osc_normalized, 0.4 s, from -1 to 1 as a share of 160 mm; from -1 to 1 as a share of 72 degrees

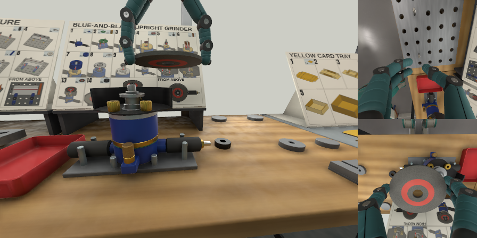R 430 -18 193, -1 -1 -100, -4 100 -1, 113, tips 0 -66 146, 12 61 148, -12 67 147. L 373 452 195, 0 0 -100, 98 -17 0, 19, tips 0 19 145, 12 -18 146, -12 -18 147. Base. Head -6 16. Camera 190 -10 148, 96 -10 -27, -11 -99 0

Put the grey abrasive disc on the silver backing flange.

[-0.137, 0.354, -0.081, 0.000, 0.000, 0.033, -0.56, 0.000, 0.000, 0.000, 0.000, 0.000, 0.000, 0.000, 0.000, 0.000, 0.000, 0.000, 0.000, 0.000, 0.000, 0.000, 0.69, 0.000, 0.000, 0.000, 0.000, 0.000, 0.000, 0.000, 0.000, 0.000, 0.000, 0.000, 0.000, 0.000, 0.000]
